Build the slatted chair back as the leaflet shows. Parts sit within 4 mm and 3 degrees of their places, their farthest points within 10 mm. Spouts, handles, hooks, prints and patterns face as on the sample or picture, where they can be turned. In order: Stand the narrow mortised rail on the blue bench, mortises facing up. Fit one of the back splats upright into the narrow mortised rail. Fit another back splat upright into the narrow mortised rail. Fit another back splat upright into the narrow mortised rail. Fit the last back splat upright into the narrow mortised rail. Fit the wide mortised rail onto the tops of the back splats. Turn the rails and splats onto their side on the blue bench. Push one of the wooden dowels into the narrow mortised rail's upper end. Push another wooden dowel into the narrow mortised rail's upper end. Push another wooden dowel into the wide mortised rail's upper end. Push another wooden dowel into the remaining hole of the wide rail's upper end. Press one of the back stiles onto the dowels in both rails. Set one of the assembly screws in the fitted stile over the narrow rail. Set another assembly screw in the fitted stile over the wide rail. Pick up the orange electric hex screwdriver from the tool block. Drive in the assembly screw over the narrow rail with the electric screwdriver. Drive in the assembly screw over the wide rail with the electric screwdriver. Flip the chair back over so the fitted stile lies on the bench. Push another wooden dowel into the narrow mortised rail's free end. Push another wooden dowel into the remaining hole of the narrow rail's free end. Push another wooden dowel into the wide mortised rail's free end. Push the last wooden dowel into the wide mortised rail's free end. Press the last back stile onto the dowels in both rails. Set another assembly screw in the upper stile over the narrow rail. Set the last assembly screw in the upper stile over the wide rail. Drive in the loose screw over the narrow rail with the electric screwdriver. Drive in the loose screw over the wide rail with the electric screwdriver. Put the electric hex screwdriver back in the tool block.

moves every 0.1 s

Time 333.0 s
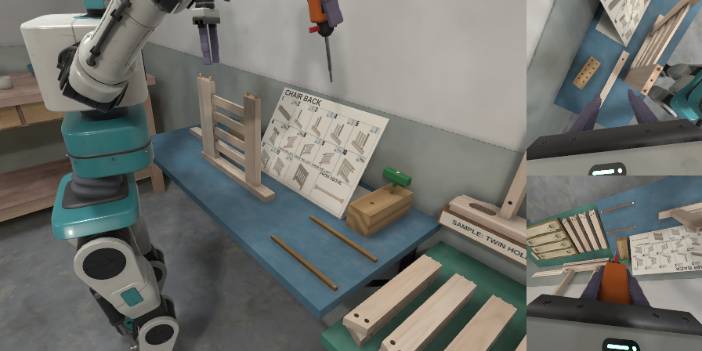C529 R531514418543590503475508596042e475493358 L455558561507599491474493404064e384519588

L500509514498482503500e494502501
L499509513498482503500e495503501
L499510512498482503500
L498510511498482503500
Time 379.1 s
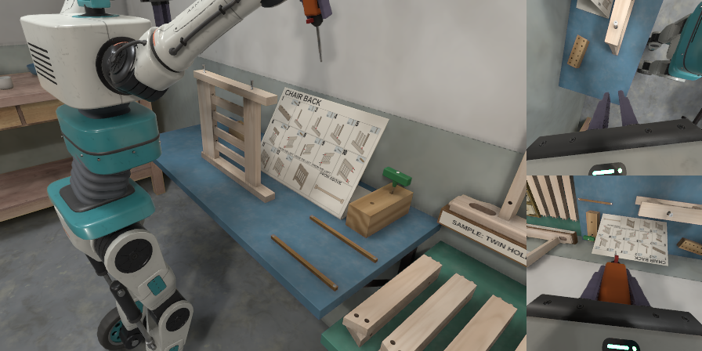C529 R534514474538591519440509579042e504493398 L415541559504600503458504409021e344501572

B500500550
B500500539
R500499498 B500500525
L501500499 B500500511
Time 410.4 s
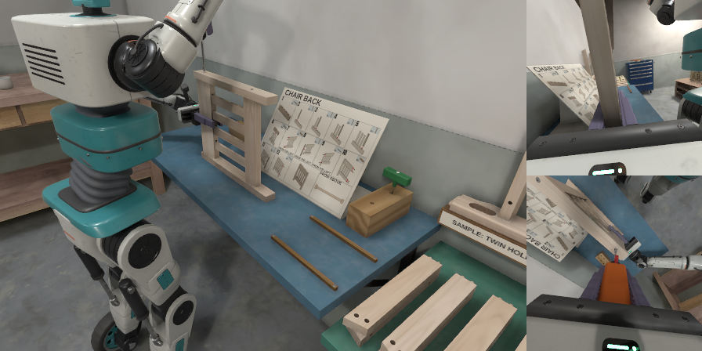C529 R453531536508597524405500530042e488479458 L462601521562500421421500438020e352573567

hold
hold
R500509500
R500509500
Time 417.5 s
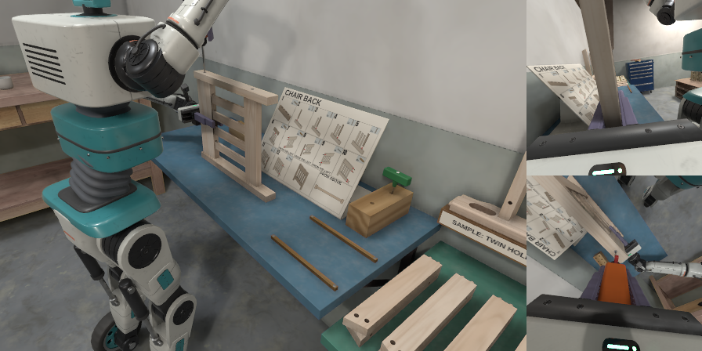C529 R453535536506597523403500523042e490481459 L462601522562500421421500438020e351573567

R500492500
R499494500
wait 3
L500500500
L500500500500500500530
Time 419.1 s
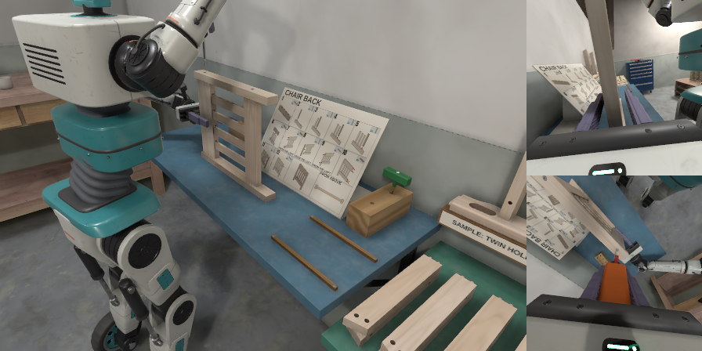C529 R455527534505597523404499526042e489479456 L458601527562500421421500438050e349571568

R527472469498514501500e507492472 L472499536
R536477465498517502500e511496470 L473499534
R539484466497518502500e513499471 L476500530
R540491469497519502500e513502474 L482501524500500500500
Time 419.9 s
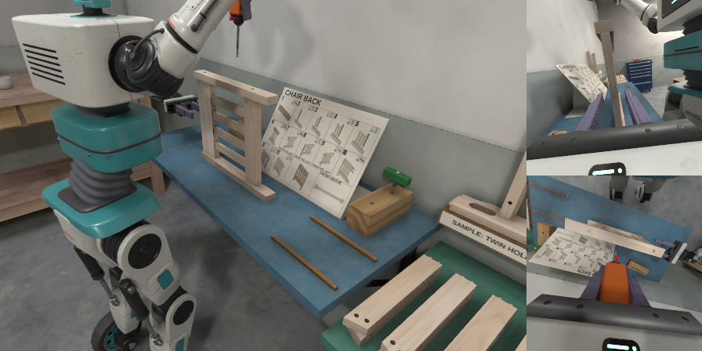C529 R488519508510599513430498572042e500480433 L443601546562500422422500438050e341567569

R541516478498519501500e513512480
R541518478498519501500e512513481
R540520479498519500500e512513482
R539522479498518500500e511513483
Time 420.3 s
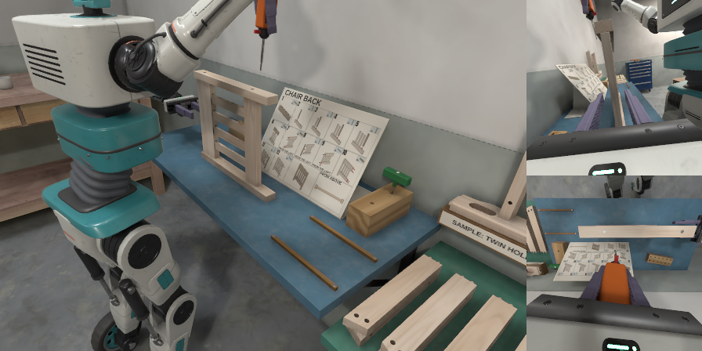C529 R506527499511599507454499589042e506486424 L443601546562500421421500438050e341567569

R538523479498518500500
R537524478498519500500
R535524477498519499500
R534524476498519499500
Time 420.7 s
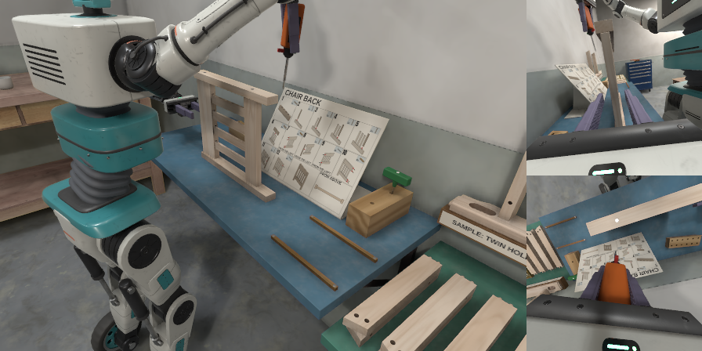C529 R522538489512599501481502598042e511493417 L443601546562500421421500438050e341568569

R533524475499519499500e506514483
R532524474499519499500e505513482
R530523473499518499500e505515483
R529524471498518498500e504516482
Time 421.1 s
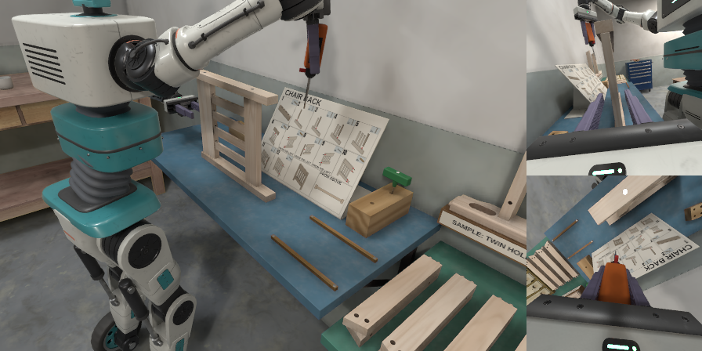C529 R537549478512599496510503599042e514500409 L443601546562500421421500438050e341567569

R529524470498519498500e504517483
R529524468499519498500e503518482
R528525467499519498500e501517481
R528525466499518497500e502523481
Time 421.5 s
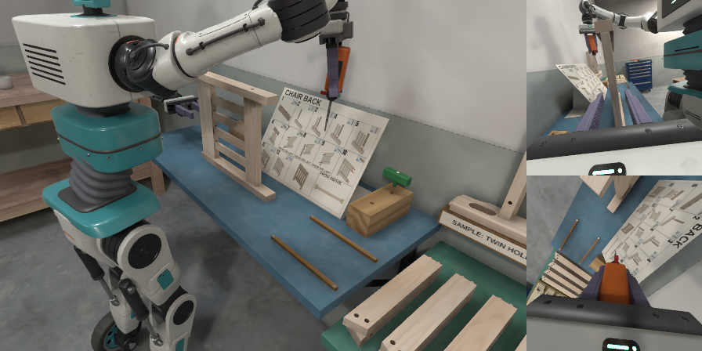C529 R550561463513599490539504592042e515508401 L443601546562500421421500438050e341568569

R528526465499518497500e503526483
R528529465499518497500e502525485
R529530465499518497500e501524487
R528531467499517497500e500521489
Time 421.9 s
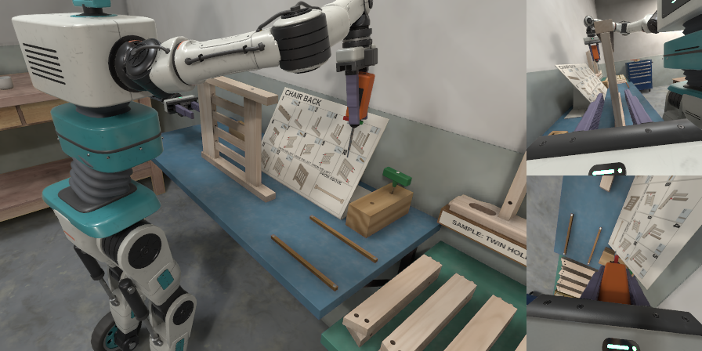C529 R563574448513598485563503578042e516520394 L443601546562500421421500438050e341567569

R528532468499516496500e499519490
R526531473499514496500e500516494
R522529478500511497500
R514524486500507498500
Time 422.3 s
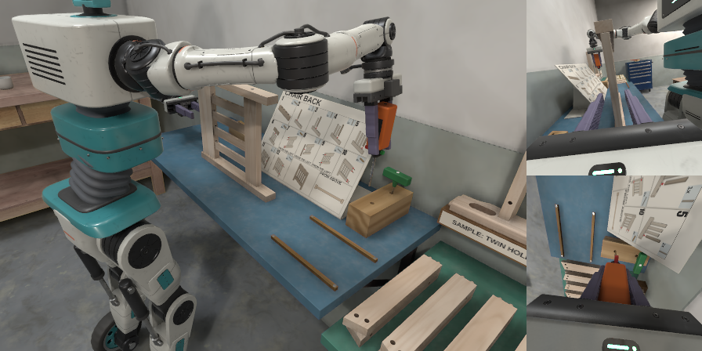C529 R573587437513597481577502564042e516527391 L443601546562500421421500438050e341567569

R506519493500503499500
R501510499
hold
R499498501500500500500
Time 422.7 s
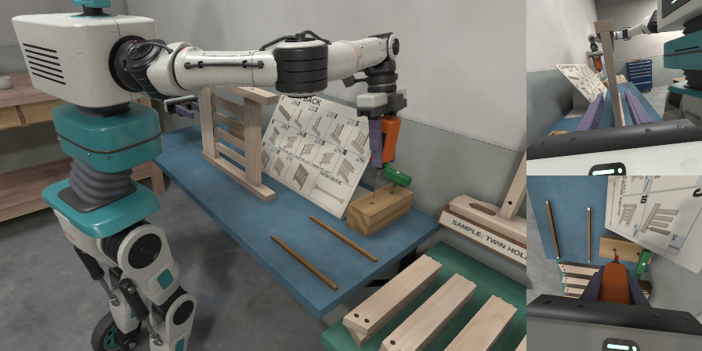C529 R576594434514597481580500560042e516528391 L443601546562500421421500438050e341567569

hold
hold
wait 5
R498501499
R497504497500501499500
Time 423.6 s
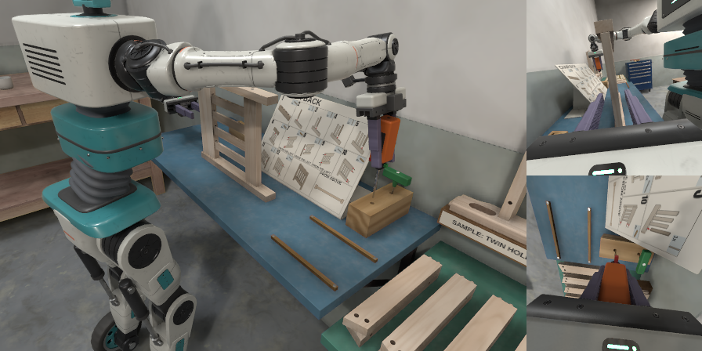C529 R575594434514597481580500560042e516528391 L443601546562500421421500438050e341568569

R498506497
R499507499
R500508500
R500508500
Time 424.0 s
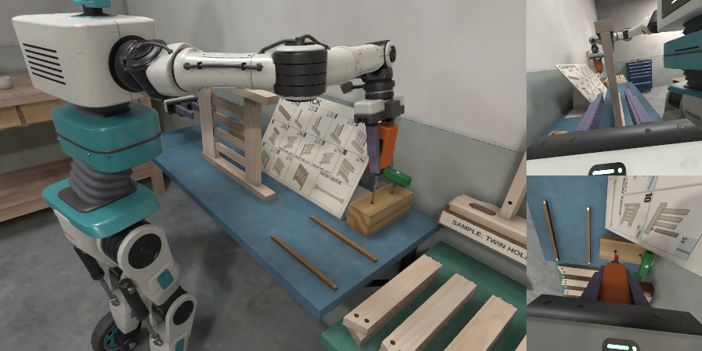C529 R575598433515597481580500559042e515529390 L443601546562500421421500438050e341568569

R499504500
hold
hold
hold
R500499500
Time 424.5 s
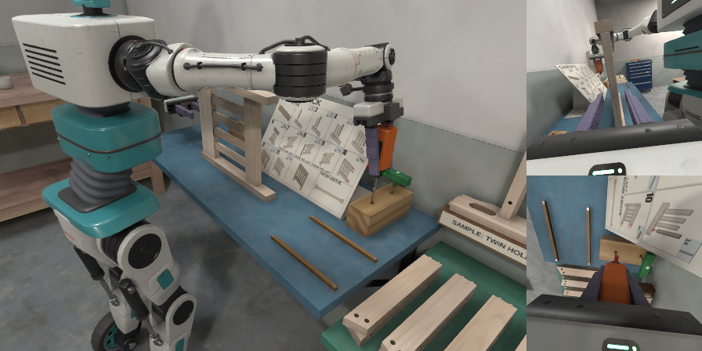C529 R575599433515597481580500559042e515530389 L443601546562500421421500438050e341568569

R500502500
R500504500
R500504500
R500504500
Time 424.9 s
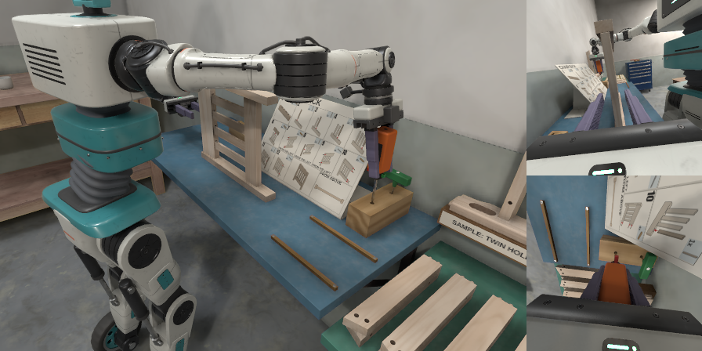C529 R575601433515597481580500559042e516530390 L443601546562500421421500438050e341568569

R500505500
R499505501
R499504501
R500504500
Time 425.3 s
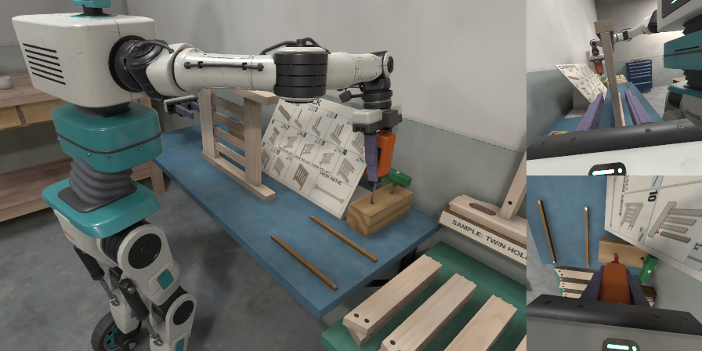C529 R575604433515597480580500559042e516530390 L443601546562500421421500438050e341568569

R500505500e500506498
R500505500e500506499
R499505500e500502500
R500504501
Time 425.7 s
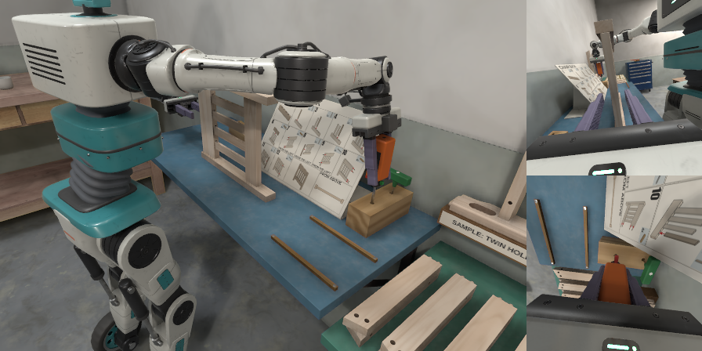C529 R575606433515597480580500559042e516532390 L443601546562500421421500438050e341567569

R500504501
R499504500
R499504500
R499504500501500501500
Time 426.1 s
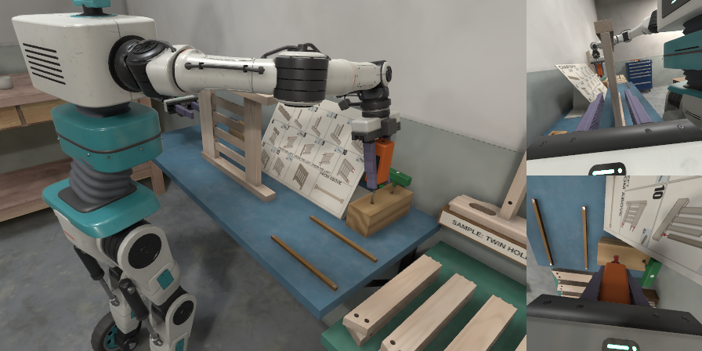C529 R575608433515597480580500559042e516532390 L443601546562500421421500438050e341567569

R500505501
R500505501
R499504501
R499504500
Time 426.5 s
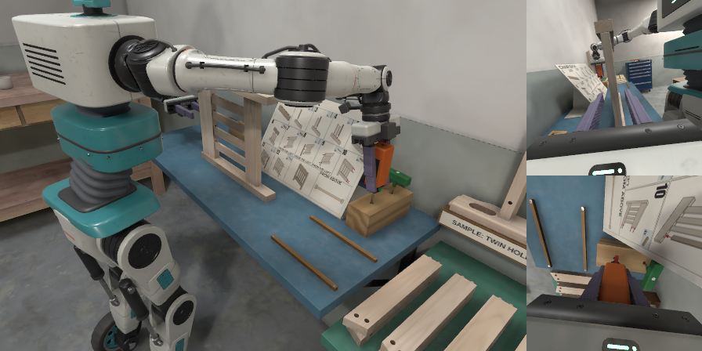C529 R575611433514597481580500559042e516532391 L443601546562500421421500438050e341567569

R499505500
R500505500
R500504500
R500502500
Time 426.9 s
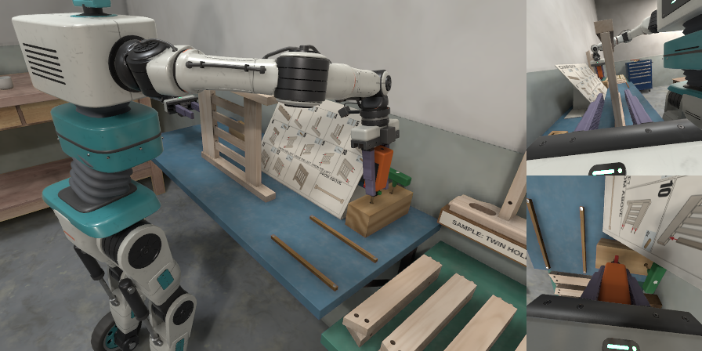C529 R575614433514597481580500559042e516533391 L443601546562500421421500438050e341567569

hold
hold
R500499500500500499524
hold
hold
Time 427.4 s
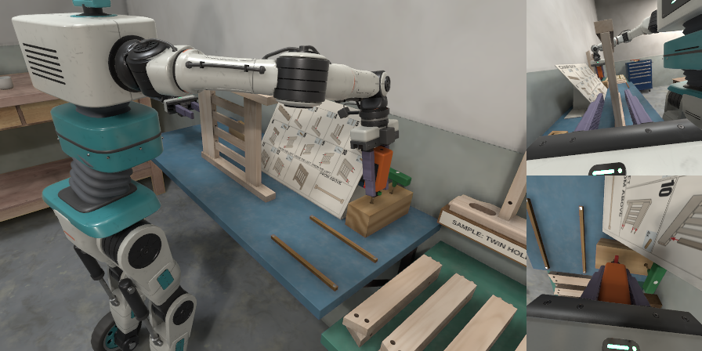C529 R575614433515597481581499559042e516533391 L443601546562500421421500438050e341567569

hold
hold
hold
hold
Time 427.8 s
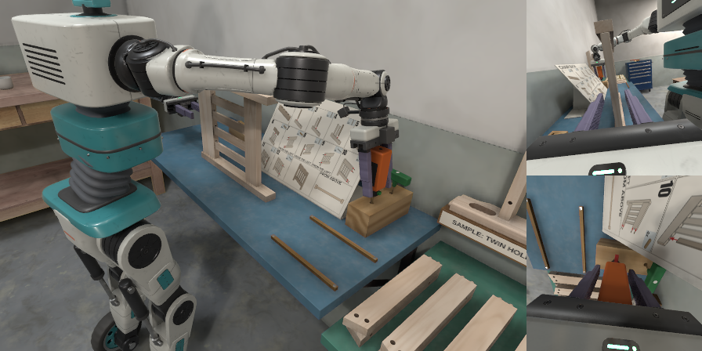C529 R575614433515597481580499559066e516533391 L443601546562500421421500438050e341567569

R498491502
R496479504
R495469506
R495463507
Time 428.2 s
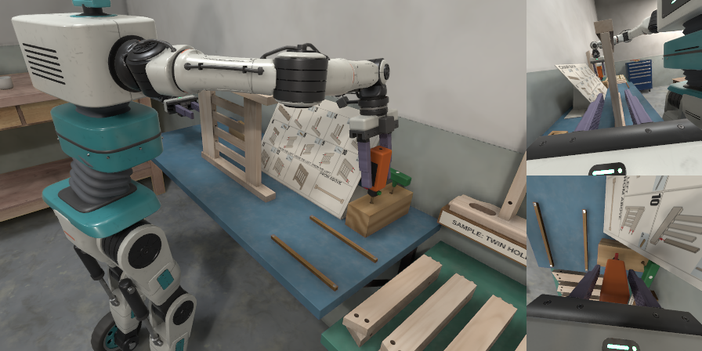C529 R573605435515597481580499559066e516532390 L443601546562500421421500438050e341567569

R494460508
R494459508
R495463507
R495468507e501489505
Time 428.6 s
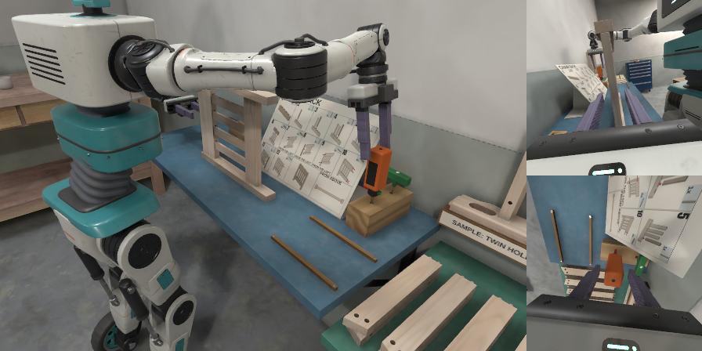C529 R571588438515597481580499559066e516529391 L443601546562500421421500438050e341567569

R496475505
R497482503
R499491502
hold
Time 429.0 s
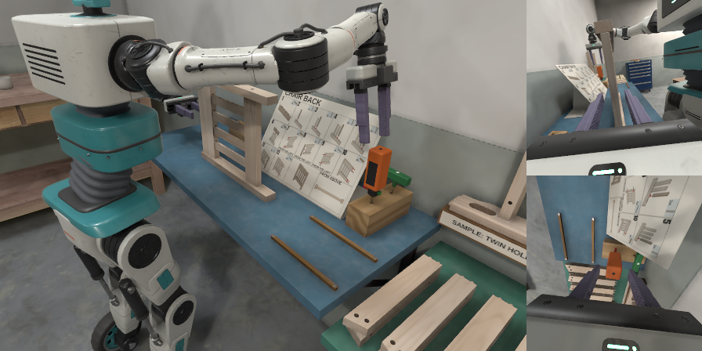C529 R570580440515597481580499559066e516526392 L443601546562500421421500438050e341567569

hold
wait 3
R500501500
hold
hold
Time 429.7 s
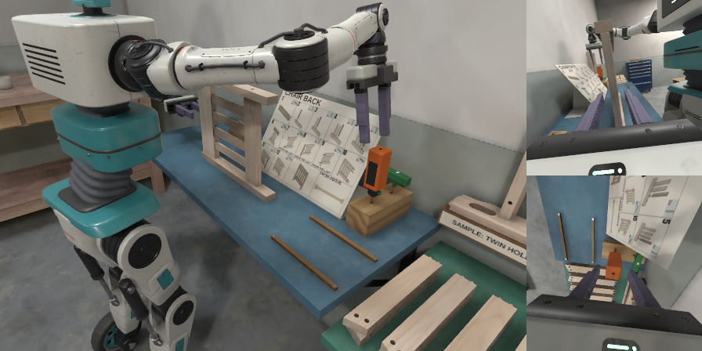C529 R570580440515597481580499559066e516526392 L443601546562500421421500438050e341567569

R495491495 L494496508
R488481490 L488492515
R485477489 L486491518
R486478489 L486491518
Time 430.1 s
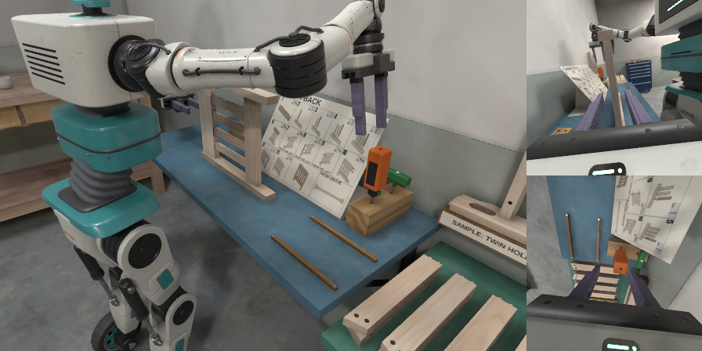C529 R566573436515597482580499559066e515527389 L439598551562500422422500438050e339566569

R489482491 L489492515
R492487494 L493494510
R495494497499500501500 L496498504
L499500501
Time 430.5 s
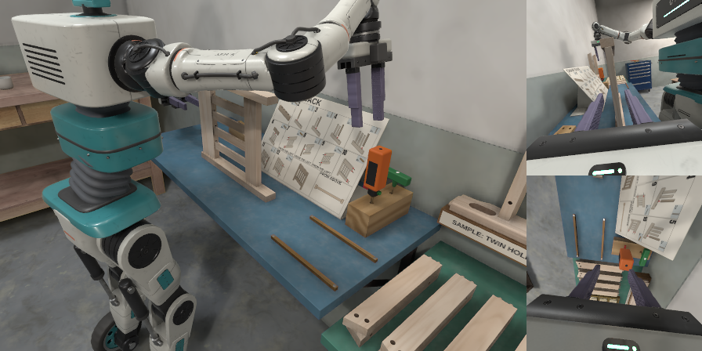C529 R562568434515597481580499559066e514528387 L435596556562500422422500438050e338564570

R500500500
hold
L500500500
hold
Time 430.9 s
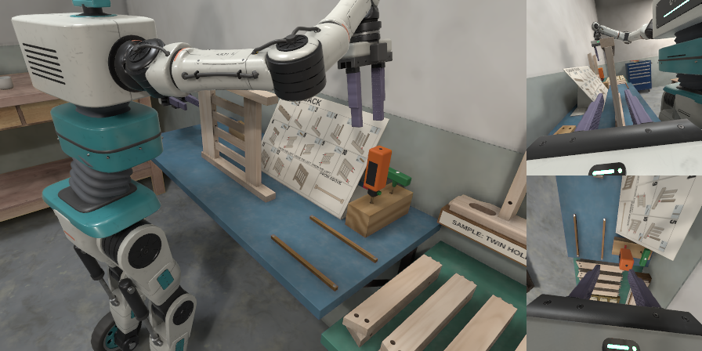C529 R562568434514597481580500559066e514528387 L435596556562500421421500438050e338564570

hold
hold
hold
hold
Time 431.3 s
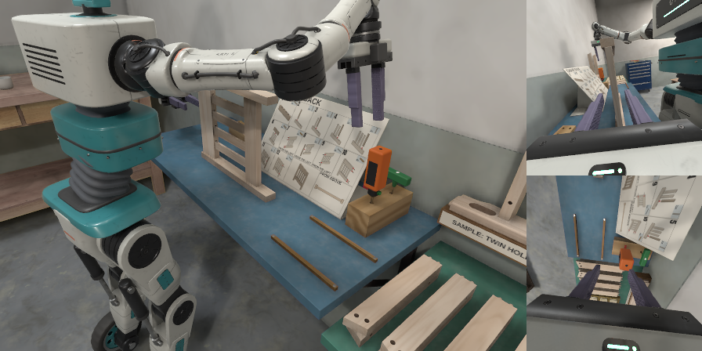C529 R562568434514597481580500559066e514528387 L435596556562500421421500438050e338564570

done
